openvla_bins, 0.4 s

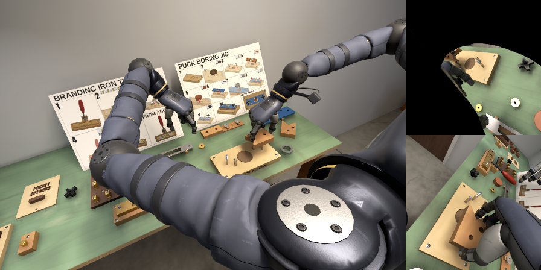R 207 2 683, 9 74 67, -91 33 -24, 36, tips 16 12 124, 15 82 125, 6 45 63, -10 42 56, -22 42 51. L -68 -19 663, 9 74 66, -96 -12 26, 42, tips 15 -8 124, 15 -85 126, 7 -43 74, -10 -40 66, -21 -40 60. Base. Camera 1454, -9 -74 -67

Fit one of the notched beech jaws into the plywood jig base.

129 132 132 127 128 128 55 128 128 128 128 128 128 128 128 128 128 128 128 128 128 128 128 128 128 128 128 128 111 128 128 128 128 128 128 128 128 128 128 128 128 128 128 128 128 128 128
